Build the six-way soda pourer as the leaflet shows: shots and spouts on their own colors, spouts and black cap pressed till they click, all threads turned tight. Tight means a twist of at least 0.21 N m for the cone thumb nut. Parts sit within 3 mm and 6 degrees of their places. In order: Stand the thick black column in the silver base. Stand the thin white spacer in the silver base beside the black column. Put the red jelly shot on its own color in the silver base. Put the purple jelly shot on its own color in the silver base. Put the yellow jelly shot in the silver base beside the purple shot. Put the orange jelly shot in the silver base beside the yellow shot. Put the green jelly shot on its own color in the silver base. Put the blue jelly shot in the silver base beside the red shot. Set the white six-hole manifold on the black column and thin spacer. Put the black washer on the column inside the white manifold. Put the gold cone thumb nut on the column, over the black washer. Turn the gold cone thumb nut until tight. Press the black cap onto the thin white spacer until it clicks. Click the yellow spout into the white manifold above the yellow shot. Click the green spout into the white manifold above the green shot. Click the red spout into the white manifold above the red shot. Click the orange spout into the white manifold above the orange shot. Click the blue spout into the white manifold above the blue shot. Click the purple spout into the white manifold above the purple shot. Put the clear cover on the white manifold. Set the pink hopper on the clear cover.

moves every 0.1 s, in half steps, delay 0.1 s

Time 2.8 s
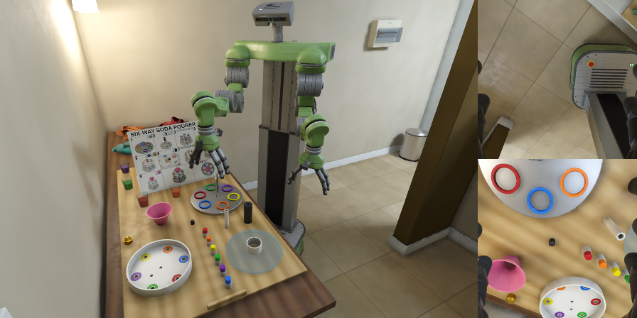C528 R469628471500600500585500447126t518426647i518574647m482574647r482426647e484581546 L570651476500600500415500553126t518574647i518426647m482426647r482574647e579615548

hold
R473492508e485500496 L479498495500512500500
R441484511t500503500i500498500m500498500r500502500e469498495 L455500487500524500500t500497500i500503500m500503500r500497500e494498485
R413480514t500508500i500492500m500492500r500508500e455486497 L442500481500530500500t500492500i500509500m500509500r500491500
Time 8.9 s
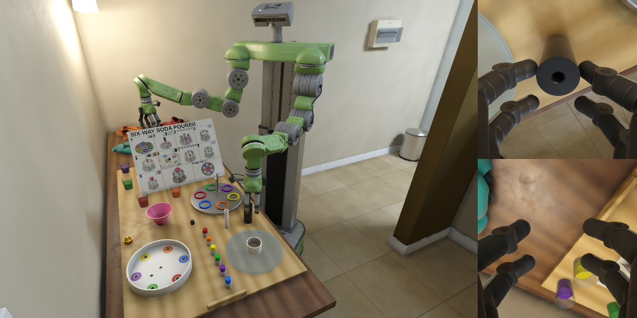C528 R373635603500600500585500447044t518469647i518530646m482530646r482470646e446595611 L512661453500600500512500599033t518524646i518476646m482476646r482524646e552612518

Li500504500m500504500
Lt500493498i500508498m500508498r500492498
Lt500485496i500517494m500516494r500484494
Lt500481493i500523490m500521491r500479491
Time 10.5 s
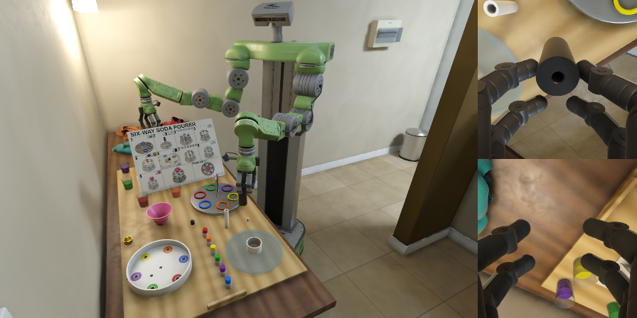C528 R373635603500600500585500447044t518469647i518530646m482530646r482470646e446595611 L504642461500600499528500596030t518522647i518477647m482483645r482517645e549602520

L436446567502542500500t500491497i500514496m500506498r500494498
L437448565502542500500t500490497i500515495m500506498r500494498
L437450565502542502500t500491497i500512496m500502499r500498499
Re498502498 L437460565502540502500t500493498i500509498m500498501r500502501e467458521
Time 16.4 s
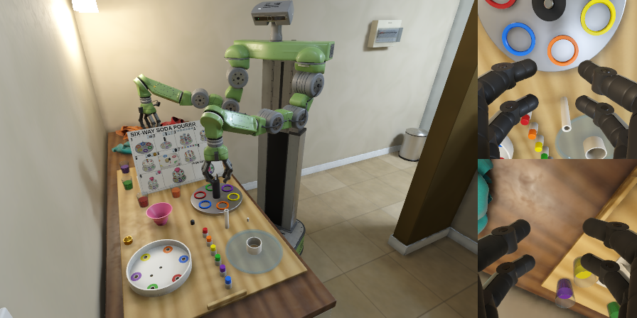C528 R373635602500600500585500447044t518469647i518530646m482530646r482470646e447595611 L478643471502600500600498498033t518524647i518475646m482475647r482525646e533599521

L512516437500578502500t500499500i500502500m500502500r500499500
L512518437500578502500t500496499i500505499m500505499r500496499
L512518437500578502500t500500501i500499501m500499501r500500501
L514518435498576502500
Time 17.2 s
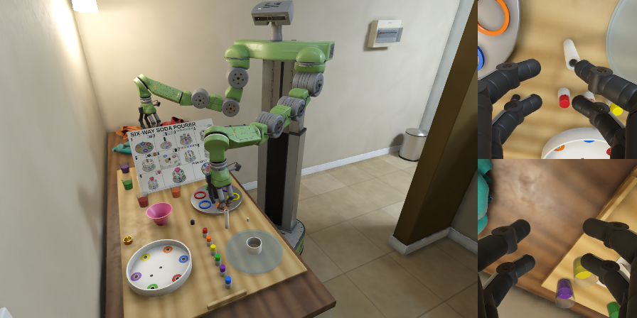C528 R373635603500600500585500447044t518469647i518530646m482530646r482470646e447595611 L482651446501600501549500413029t518522647i518477647m482478647r482522647e531596505

L504508489
L504500499
hold
hold
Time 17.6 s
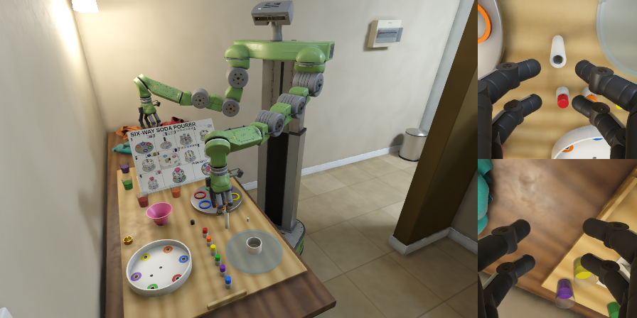C528 R373635603500600500585500447044t518469647i518530646m482530646r482470646e447595611 L482653443500600500540500408029t518523647i518477647m482478647r482522647e531594503

hold
L506516501
L508532501
L507534503
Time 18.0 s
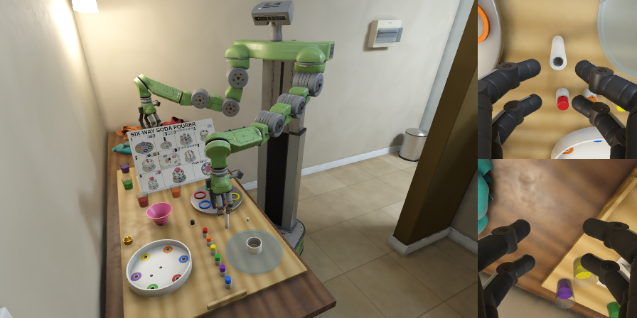C528 R373635603500600500585500447044t518469647i518530646m482530646r482470646e447595611 L482656443500600500540500408029t518523647i518477647m482478647r482522647e531594503

L505528503
L505516503
hold
hold
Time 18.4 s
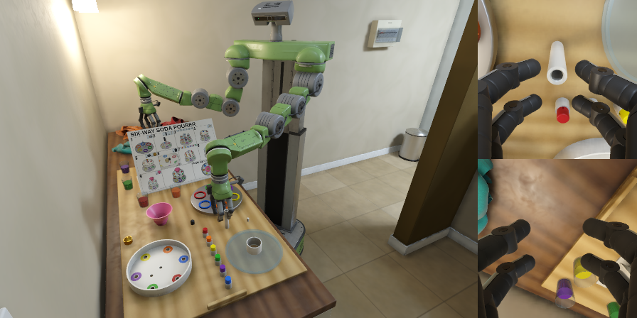C528 R373635603500600500585500447044t518469647i518530646m482530646r482470646e447595611 L482661443500600500540500408029t518523647i518477647m482478647r482522647e531596503

Lt500497500i500503500m500503500r500497500
Lt500491500i500509500m500509500r500491500
Lt500498499i500503499m500503499r500497499
Lt500493498i500510497m500510497r500490497
Lt500496500i500504500m500504500r500496500
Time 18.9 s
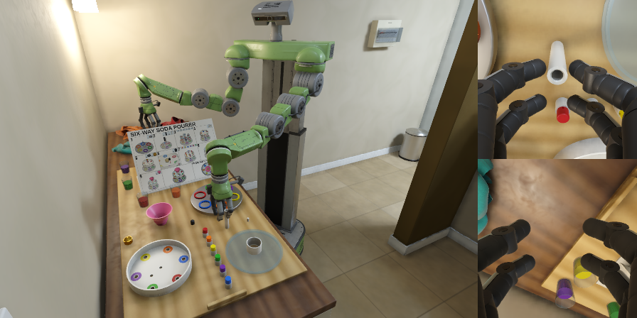C528 R373635603500600500585500447044t518469647i518530646m482530646r482470646e447595611 L482661443500600500540500408018t518517647i518483647m482483647r482517647e531596503

Lt500497501
Lt500501500i500499500m500499501r500501501
Lt500496498i500508497m500506498r500494498
Lt500491496i500515494m500513494r500487494
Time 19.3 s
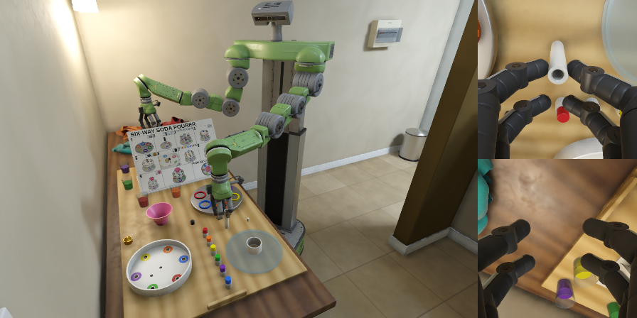C528 R373635603500600500585500447044t518469647i518530646m482530646r482470646e447595611 L482661443500600500540500408014t518515646i518485646m482487646r482513646e531596503

Lt500487495i500519492m500517492r500483492
Li500517492m500512494r500488494
Lt500486494i500518492m500511495r500489495
hold
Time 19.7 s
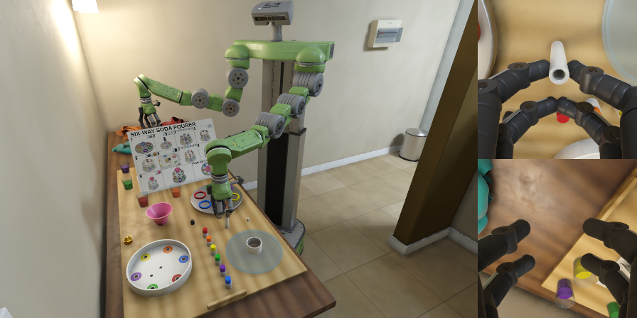C528 R373635603500600500585500447044t518469647i518530646m482530646r482470646e447595611 L482661443500600500540500408010t518514646i518487646m482494643r482506643e531596503

Lr500489495
hold
hold
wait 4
L505470503
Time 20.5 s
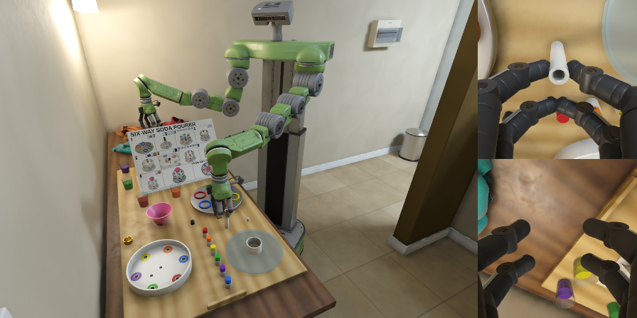C528 R373635603500600500585500447044t518469647i518530646m482530646r482470646e447595611 L482661443500600500540500408010t518514646i518487646m482494643r482506643e531596503

L505440507500504500500
L501424522500514500500
L499422543500526500500
L493430568500544500500
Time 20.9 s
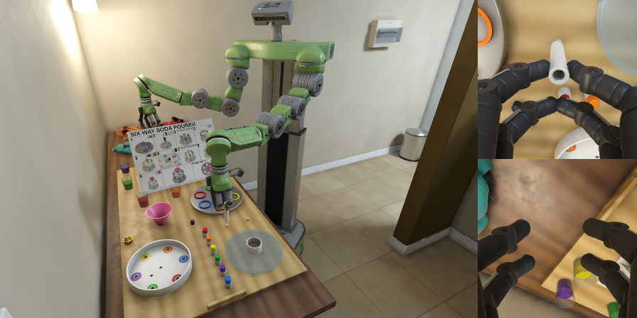C528 R373635603500600500585500447044t518469647i518530646m482530646r482470646e447595611 L482651445500600500536500407010t518514646i518487646m482494643r482506643e531596504

L488442589500558500500
L487452597502564500500
L488454601502568498500
L487454599502568498500
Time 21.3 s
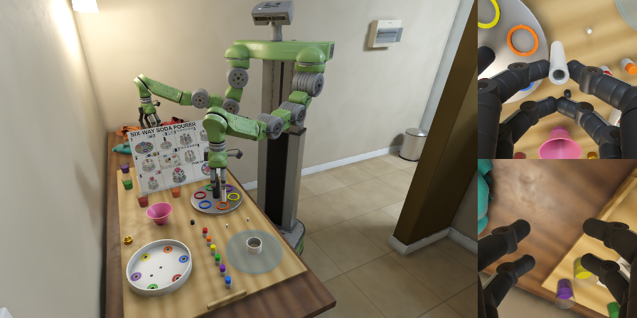C528 R373635603500600500585500447044t518469647i518530646m482530646r482470646e447595611 L479638462499600499498499400010t518514646i518487646m482494643r482506643e531601514

L485454600504566497500
L486454601504566497500
L488460601502568500500
L487480599502568500500
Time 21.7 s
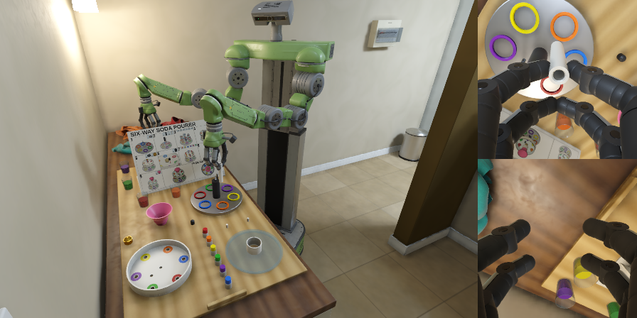C528 R373635603500600500585500447044t518469647i518530646m482530646r482470646e447595611 L476628483500600499451499413010t518514646i518487646m482494643r482506643e533594527

L488502591502562498500
L491520572502548498500
L495530547502532500500
L499522522502516500500
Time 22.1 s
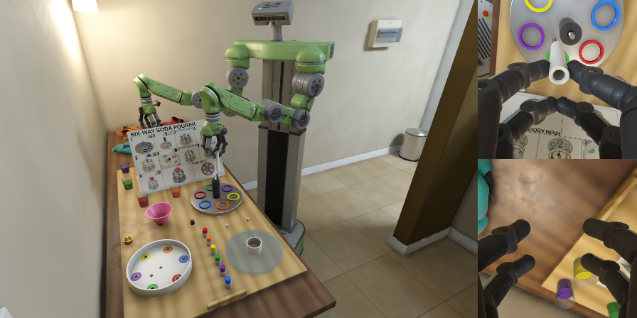C528 R373635603500600500585500447044t518469647i518530646m482530646r482470646e446595611 L473627501500600499418499443010t518514646i518487646m482494643r482506643e535593538

L501506508
hold
hold
hold
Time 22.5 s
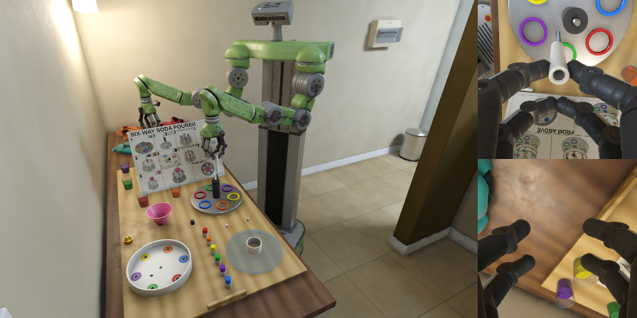C528 R373635603500600500585500447044t518469647i518530646m482530646r482470646e447595611 L472630504500600500414500449010t518514646i518487646m482494643r482506643e535595539

hold
L504500499
L502500498
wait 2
L504498501
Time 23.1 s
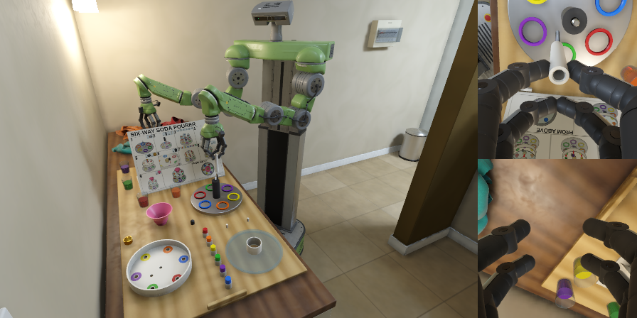C528 R373635603500600500585500447044t518469647i518530646m482530646r482470646e447595611 L472630504500600500414500449010t518514646i518487646m482494643r482506643e535595539

hold
L504500501
L504504501498500502500
L504508501
L505512503498500502500e503510504
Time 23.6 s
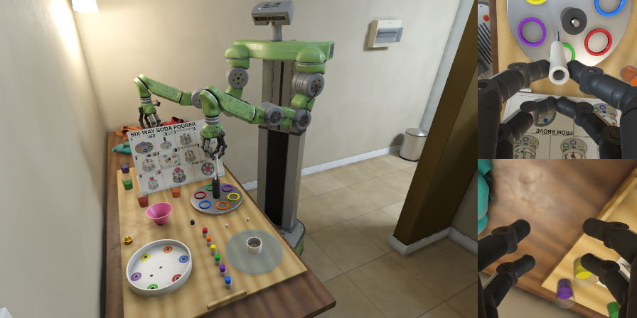C528 R373635603500600500585500447044t518469647i518530646m482530646r482470646e447595611 L472631504499600499414499449010t518514646i518487646m482494643r482506643e535596539

L502512502e503506504
L504512501e500506502
L504510501e498504500
Le498502498
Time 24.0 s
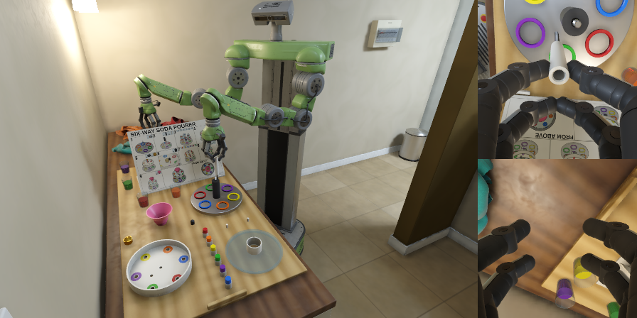C528 R373635603500600500585500447044t518469647i518530646m482530646r482470646e447595611 L472634504499600499414498449010t518514646i518487646m482494643r482506643e536598540

hold
hold
hold
L502522502
L502546502e502526502
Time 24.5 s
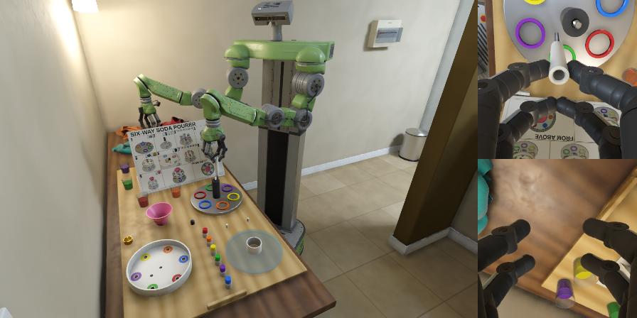C528 R373635603500600500585500447044t518469647i518530646m482530646r482470646e447595611 L472634504499600499414498449010t518514646i518487646m482494643r482506643e537598540

L504560501e507526505
L504562499e511526504
L504564499
L504560499
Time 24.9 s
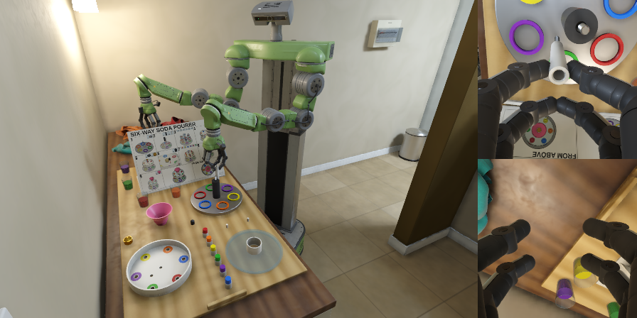C528 R373635603500600500585500447044t518469647i518530646m482530646r482470646e447595611 L472646504499600499414499449010t518514646i518487646m482494643r482506643e538604541

L502546502
L502530502
L504514501
L504504501
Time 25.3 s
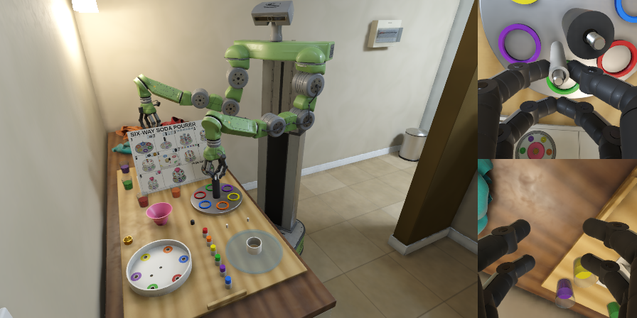C528 R373635603500600500585500447044t518469647i518530646m482530646r482470646e446595611 L472657504499600499414499449010t518514646i518487646m482494643r482506643e539610541

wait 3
Lt500490496i500514494m500508496r500492496
Lt500497499i500505499m500503499r500497499
Lt500501500i500499500m500499500r500501500
Lt500501500i500499500m500499500r500501500
Lt500502500i500498500m500498500r500502500
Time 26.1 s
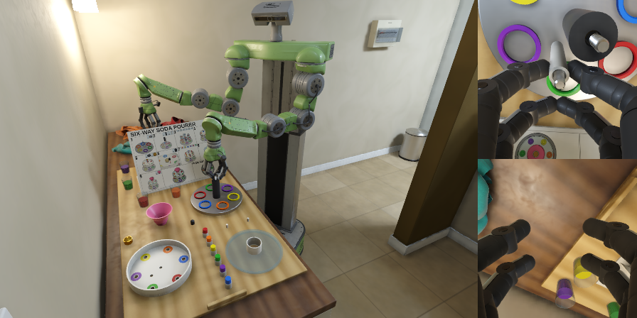C528 R373635603500600500585500447044t518469647i518530646m482530646r482470646e446595611 L472657504499600499414498449014t519515646i518486646m482493644r482507644e539611542

Lt500502500i500498500m500498500r500502500
Lt500506500i500494500m500492501r500508501
Lt500505500m500490502r500510502
Lt500503500m500490502r500510502
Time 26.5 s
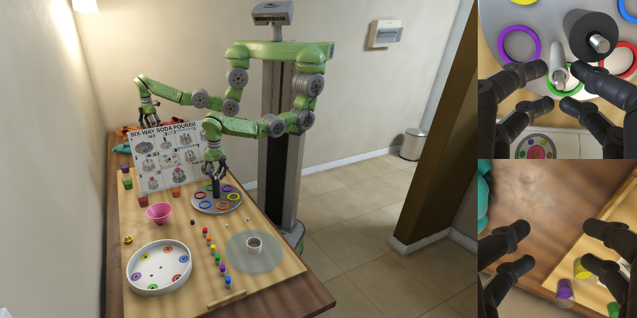C528 R373635603500600500585500447044t518469647i518530646m482530646r482470646e446595611 L472657504499600499414498449023t519521646i518481646m482486645r482514645e539611542

Lm500493502r500507502
R504496497 L502494502i500499500
R502484477498502502500 L502470500
R501470453498504502500r500499500 L504444499m500499500r500502500
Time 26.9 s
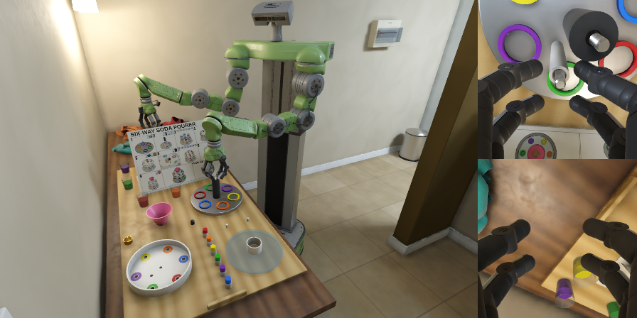C528 R373635602500600500585500447044t518469647i518530646m482530646r482470646e446595611 L472656504499600499414498449026t519521646i518479646m482480646r482520646e539611542

R499456429499506504500 L509422494500498500500m500499500
R499450415499508504500 L516414487500494500500r500501500
R498446411499510504500 L534430470500486500500
R500444409499510506500 L556458455502480500500
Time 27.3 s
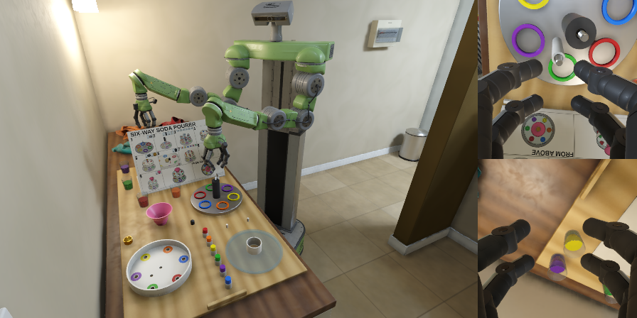C528 R372625586497600499582502442044t518469647i518530646m482530646r482469646e445590605 L474640502498600498416498446026t519521646i518479646m482479646r482521646e539601541

R502444409497510507500 L572480442502472500500
R502446409497510505500 L581492435500468500500
R502444411497510505500 L587498434500466498500
R502446411497510507500 L587498436502466498500
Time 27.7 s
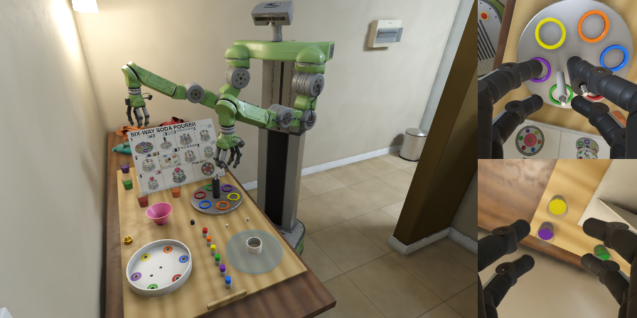C528 R371614566494600499577504436044t518469647i518530646m482530646r482469646e441583595 L489636489498600499429498429026t519521646i518479646m482479646r482522646e546598537

R504450408495510507500e486468450 L589498437502466500500
R505456406495510507500e492464447 L590498439500466500500e533510479
R507468404495512509500e497478470 L590498443500466500500e529516477
R508482399495514509500 L592498443500466498500
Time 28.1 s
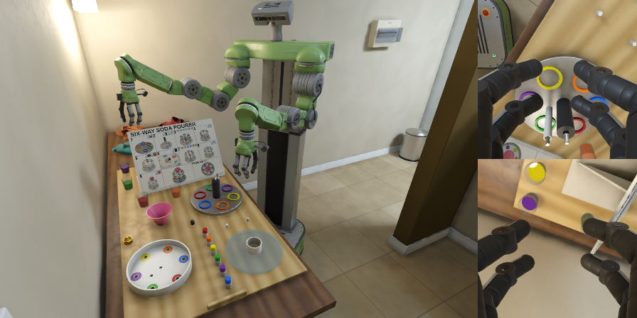C528 R371604545489599497571506430044t518469647i518530646m482530646r482469646e439575584 L508636475498600499450499413026t519521646i518479646m482479646r482522646e555598533

R512494395495514509500 L593496445500466498500
R514506397495514509500 L595498447500466498500
R515528404493514509500 L595498450500466500500
R515548415493514509500 L596496452500466500500
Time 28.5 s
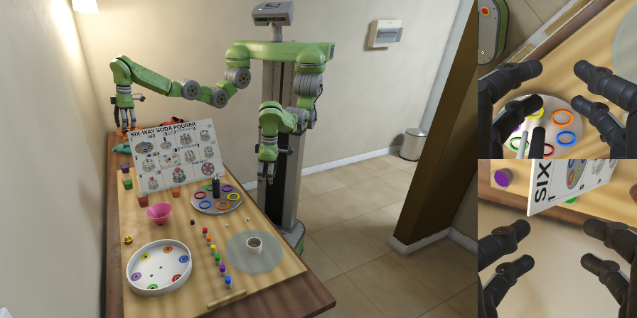C528 R373605520483598496562508422044t518469647i518530646m482530646r482469646e439575568 L531636462499600500477499403026t519521646i518479646m482479646r482522646e564598528

R516566425493514507500 L598498454500466498500
R518576432493514507500 L598498456500466498500
R521582438493512507500 L599496460500466498500
R523584440493512507500 L601496462500466498500
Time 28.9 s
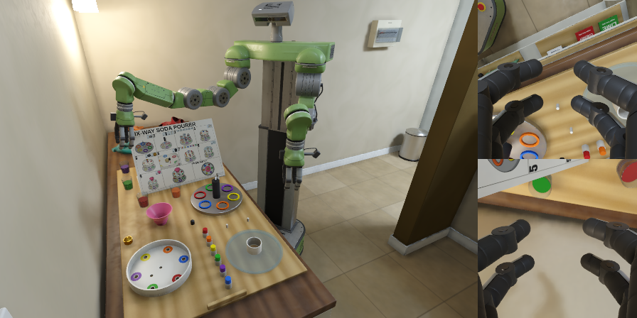C528 R376619506478597495554507416044t518469647i518530646m482530646r482469646e441582562 L549635453499600500500500400026t519521646i518479646m482479646r482522646e569597524

R527584441491514509500 L599498462500466500500
R531582440491516509500 L600498464500466500500
R536584446491516509500 L600498468500468498500
R541582449489518510500 L597496473498470498500
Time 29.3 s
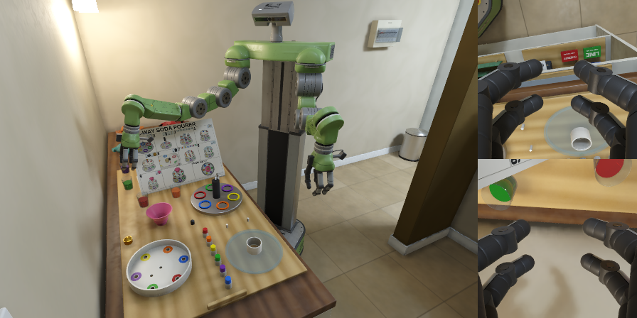C528 R381636492472596493544506410044t518469647i518530646m482530646r482469646e446591556 L571635444499600501525501403026t519521646i518479646m482479646r482522646e577595519

R548584458489518510500 L578498480498474498500
R551576466489518510500 L555498487500482498500
R547566478491516507500 L530496495500490498500
R535546490491512506500 L508496501
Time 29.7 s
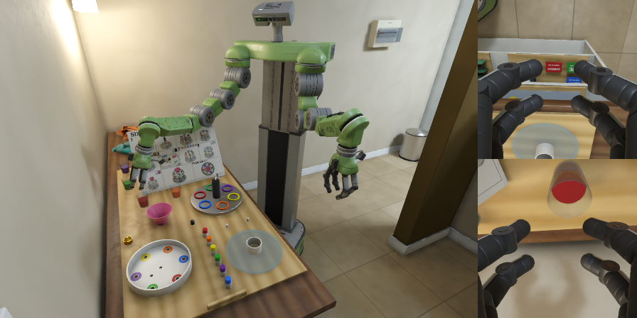C528 R392653482464593491531502405044t518469647i518530646m482530646r482469646e455601553 L586635440500600501541501409026t519521646i518479646m482479646r482522646e583594514

R518524499
hold
R499498504
hold
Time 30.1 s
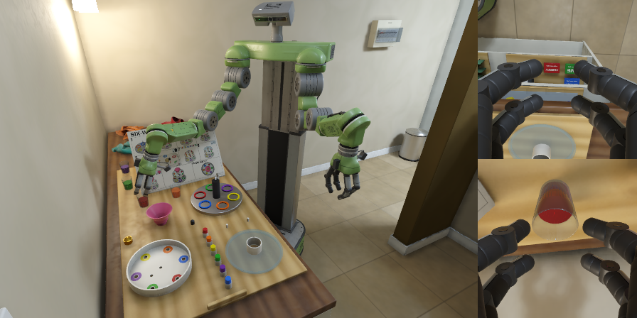C528 R395658481462592489527500404044t518469647i518530646m482530646r482469646e459607554 L586635440500600500542500409026t519521646i518479646m482479646r482522646e584594514

hold
hold
R501498506 L499498504
R501496508 L497498505
hold
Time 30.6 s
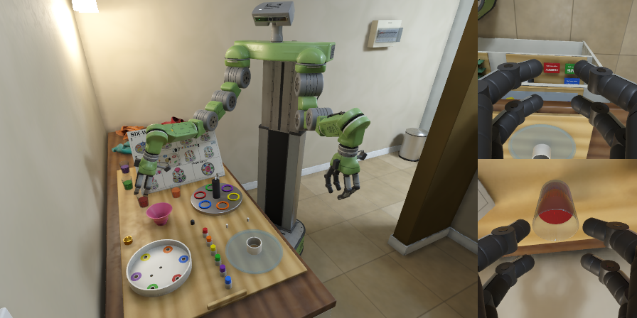C528 R395658481462592489527500404044t518469647i518530646m482530646r482469646e459607554 L586635440500600500542500409026t519521646i518479646m482479646r482522646e584594514

hold
hold
R501518504
R501538504
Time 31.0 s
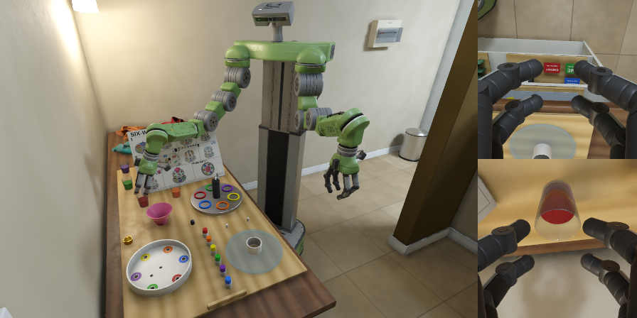C528 R395658481462592489527500404044t518469647i518530646m482530646r482469646e459608554 L586635440500600500542500409026t519521646i518479646m482479646r482522646e583594514

R501544504
R500536502
R501520504
R503506504
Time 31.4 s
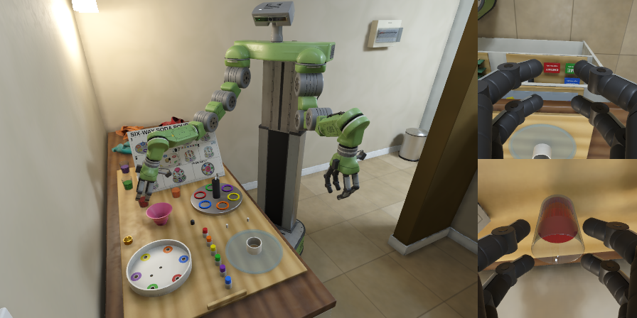C528 R395667481462592490527500404044t518469647i518530646m482530646r482469646e459609554 L586635440500600500542500409026t519521646i518479646m482479646r482522646e583594514

hold
Rt500503500i500498500m500498500r500502500
Rt500509500i500492500m500492500r500508500
Rt500512500i500489500m500489500r500511500
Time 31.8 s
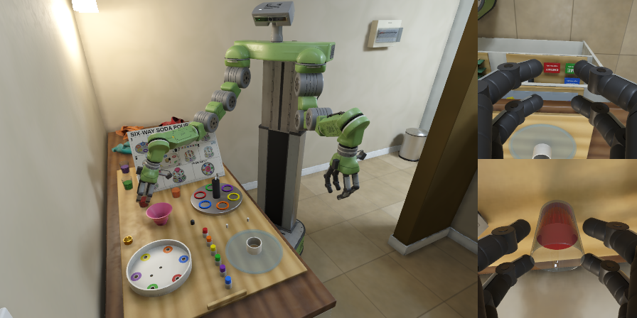C528 R395667481462592489527500404044t518470647i518530646m482530646r482469646e459609554 L586635440500600500542500409026t519521646i518479646m482479646r482522646e583594514

Rt500512500i500489500m500489500r500511500
Rt500501500i500500501m500499500r500504500
Rt500503498i500496498m500494498r500505498
Rt500507497i500490496m500488496r500509497
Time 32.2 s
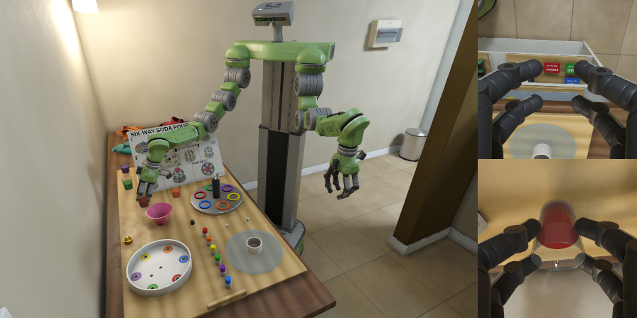C528 R395667481462592489527500404028t519479648i518523647m482524647r482476647e459609554 L586635440500600500542500409026t519521646i518479646m482479646r482522646e583594514

Rt500509497i500487495m500485495r500512496
Rm500487496
Rt500508497i500489497
hold
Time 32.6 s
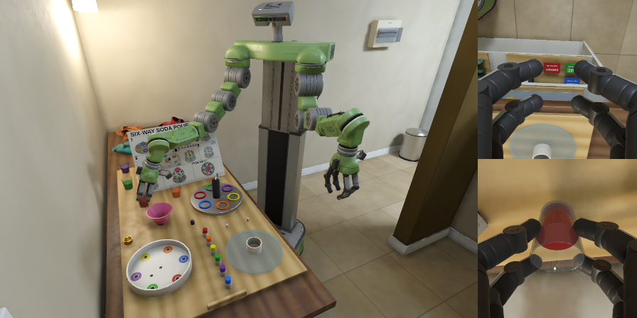C528 R395667481462592489527500404026t519479647i518521646m482522646r482477646e459609554 L586635440500600500542500409026t519521646i518479646m482479646r482522646e583594514

hold
R503472504
R509446503500502500500
R528430500500504500500
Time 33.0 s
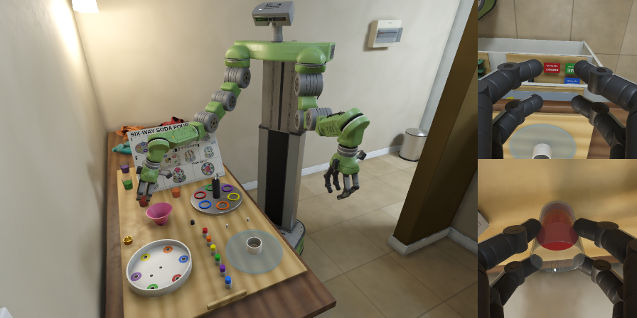C528 R395665481462592489527500404026t519479646i518522646m482522646r482478646e459609554 L586635440500600500542500409026t519521646i518479646m482479646r482522646e583594514

R553430500500506500500
R573436501500508500500
R585450503502510500500
R594468505502512498500
